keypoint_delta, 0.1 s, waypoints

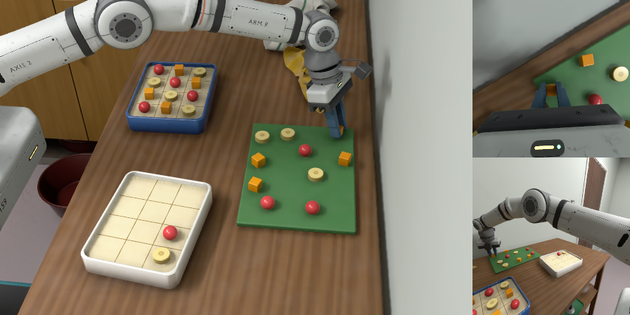R 192 807 987, 24 96 -16, -54 -1 -84, 19. Base. Camera 840, -2 67 74, 100 3 0

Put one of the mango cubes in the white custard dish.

R496470496497499496502500503 B501500500
